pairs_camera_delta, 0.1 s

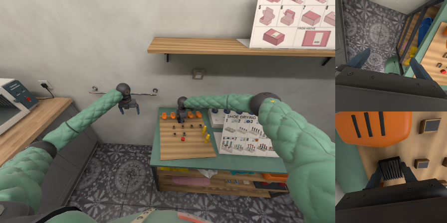R 120 74 1057, 0 71 70, 22 68 -70, 53. L -284 9 891, 0 72 70, 100 0 0, 110. Base. Camera 1637, 0 -71 -70

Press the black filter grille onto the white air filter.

R: position x=+1 y=-10 z=-10 grip=-10 | L: position x=+0 y=+0 z=+0
